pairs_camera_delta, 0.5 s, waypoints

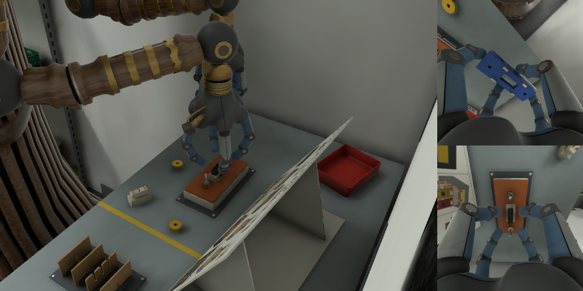R 0 25 959, 1 80 60, -22 -59 78, 59, tips 0 -40 179, 39 0 179, 0 39 179, -40 0 179. L 2 -130 1135, -3 80 60, -85 -34 41, 43, tips 0 31 179, 78 0 179, 0 -31 179, -77 0 179. Base. Camera 1485, 2 -80 -60

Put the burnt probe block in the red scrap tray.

R: position x=-1 y=+29 z=+23 rotation rx=+0.0 ry=-1.2 rz=+1.4 grip=+1 thumb thumb_x=+0 thumb_y=+0 thumb_z=+0 index index_x=+0 index_y=+0 index_z=+0 middle middle_x=+0 middle_y=+0 middle_z=+0 ring ring_x=+0 ring_y=+0 ring_z=+0 | L: position x=+0 y=-1 z=+0 grip=-15 thumb thumb_x=+0 thumb_y=-11 thumb_z=-5 index index_x=-16 index_y=+1 index_z=-1 middle middle_x=+0 middle_y=+15 middle_z=-6 ring ring_x=+16 ring_y=+2 ring_z=-1 | base forward=+0 left=+0 turn_left=+0.0
